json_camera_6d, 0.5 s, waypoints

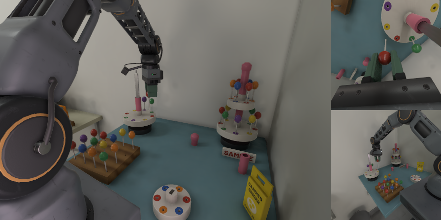R -59 -70 707, 0 94 35, -33 -33 88, 22. Base. Camera 385, -1 -93 -36
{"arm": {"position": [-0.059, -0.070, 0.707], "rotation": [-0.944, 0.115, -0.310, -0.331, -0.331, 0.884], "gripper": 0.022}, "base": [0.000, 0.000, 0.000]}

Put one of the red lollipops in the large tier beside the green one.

{"arm": {"position": [-0.051, -0.057, 0.753], "rotation": [-0.964, 0.100, -0.246, -0.266, -0.346, 0.900], "gripper": 0.016}, "base": [0.000, 0.000, 0.000]}
